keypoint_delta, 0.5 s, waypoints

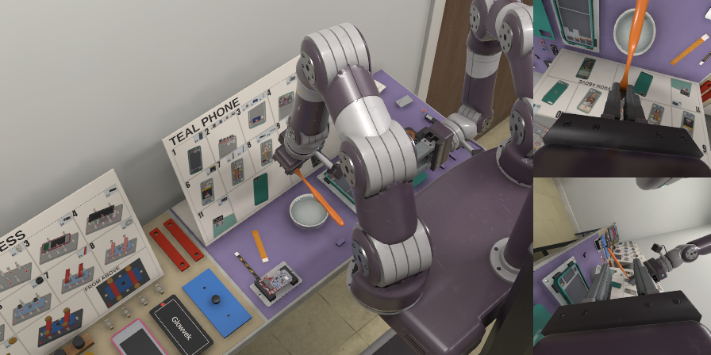R 238 1266 931, -77 1 -64, -1 -100 0, 40. L 4 1254 944, -13 94 31, -77 10 -63, 12. Base. Camera 1401, -3 81 59, 100 4 0

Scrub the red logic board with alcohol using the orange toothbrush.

R500500499 L498515514531510464513514450 B500500500
